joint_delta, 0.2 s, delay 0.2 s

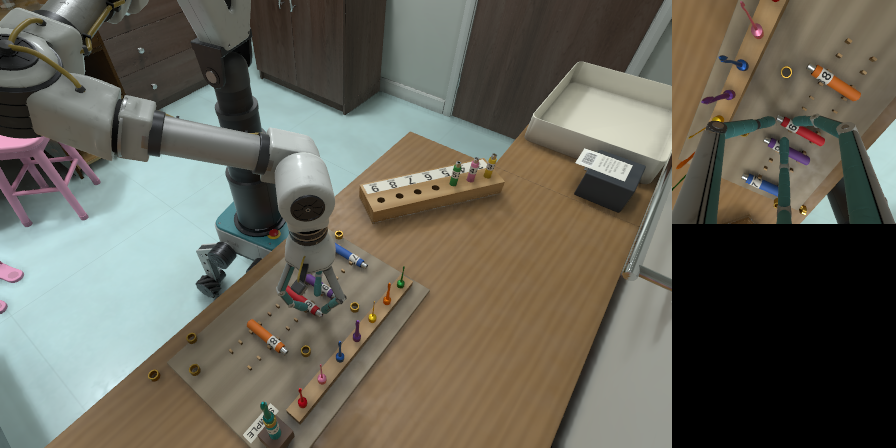R joints 79 71 -103 106 79 -68 -131, 496 -443 51, 0 0 -100, -98 21 0, 31, tips 0 -22 200, 19 11 200, -19 11 199. Torso joints 395. Base. Camera 724 -790 724, -31 60 -74, 89 45 -1

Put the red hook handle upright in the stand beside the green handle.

R486493496489492516501501t500500500i500500500m500500500 B500500500
